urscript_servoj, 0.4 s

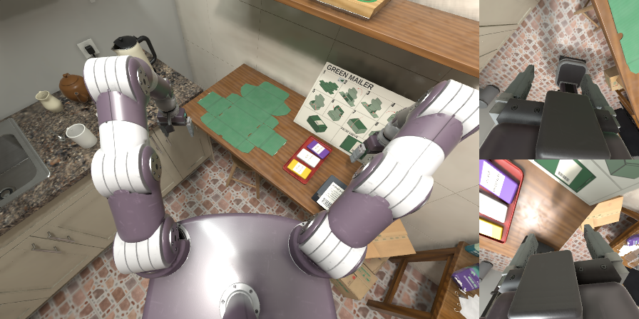R joints 43 46 8 87 0 39 -43, 398 -503 121, 0 0 -100, 0 -100 0, 94. L joints 8 45 5 90 0 40 -8, 514 250 138, 0 0 -100, 0 -100 0, 94. Torso joints 842. Base. Head 0 60. Camera 10 -2 791, 50 0 -87, 0 -100 0
servoj([0.7507, 0.7970, 0.1325, 1.5248, 0.0007, 0.6876, -0.7512]) # right
rq_move(0) # right
servoj([0.1375, 0.7777, 0.0828, 1.5751, -0.0013, 0.7059, -0.1365]) # left
rq_move(0) # left
set_torso([0.842])
set_base([0.000, 0.000, 0.0000])
set_head([-0.0007, 1.0482])

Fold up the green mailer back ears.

servoj([0.7440, 0.7941, 0.1330, 1.5279, -0.0033, 0.6865, -0.7414]) # right
servoj([0.1429, 0.7862, 0.0807, 1.5659, 0.0019, 0.7103, -0.1443]) # left
set_base([0.018, 0.037, -0.0686])
